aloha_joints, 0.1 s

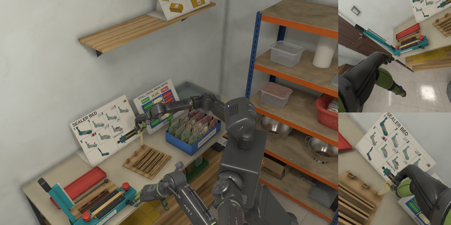R joints 87 40 -87 80 53 -59 53, 666 -224 167, 14 0 -99, 99 -6 14, 0, tips 15 40 123, 20 53 125, 6 51 124, -10 38 59, -21 39 55. L joints 50 112 -15 131 106 -75 33, 309 360 344, 0 0 -100, -100 0 0, 96, tips 15 12 123, 21 -106 124, 4 -106 125, -13 -107 122, -28 -104 102. Torso joints 398. Base. Camera -59 1019 1361, 31 -74 -60, -93 -37 -4
[0.880, 1.962, -0.267, 2.286, 1.856, -1.314, 0.581, 1.00, 0.015, 0.012, 0.123, 0.021, -0.106, 0.124, 0.004, -0.106, 0.125, -0.013, -0.107, 0.122, -0.028, -0.104, 0.102, 1.513, 0.699, -1.515, 1.400, 0.926, -1.030, 0.932, 0.00, 0.015, 0.040, 0.123, 0.020, 0.053, 0.125, 0.006, 0.051, 0.124, -0.010, 0.038, 0.059, -0.021, 0.039, 0.055, 0.398, 0.000, 0.000, 0.000]

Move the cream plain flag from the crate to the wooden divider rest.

[0.875, 1.961, -0.257, 2.283, 1.859, -1.319, 0.581, 1.00, 0.015, 0.012, 0.123, 0.021, -0.106, 0.124, 0.004, -0.106, 0.125, -0.013, -0.107, 0.122, -0.028, -0.104, 0.102, 1.520, 0.702, -1.554, 1.403, 0.926, -1.003, 0.955, 0.00, 0.020, 0.075, 0.104, 0.020, 0.035, 0.116, 0.005, 0.033, 0.113, -0.010, 0.037, 0.059, -0.020, 0.039, 0.055, 0.397, 0.000, 0.000, 0.000]
